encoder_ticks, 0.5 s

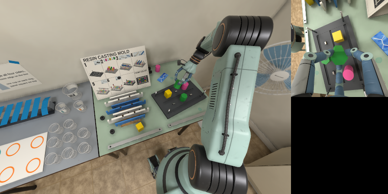R joints 33 42 83 24 75 -5, 436 -196 932, -15 48 -86, 73 -53 -42, 32, tips 0 -24 145, 20 11 145, -21 12 145. Torso joints 278. Base. Camera 38 187 1515, 51 -18 -84, -33 -94 0
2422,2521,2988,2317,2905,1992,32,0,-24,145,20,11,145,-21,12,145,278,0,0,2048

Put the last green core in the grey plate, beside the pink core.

2366,2418,3168,2229,2620,1561,17,0,1,132,-9,-6,127,9,-7,125,278,0,0,2048
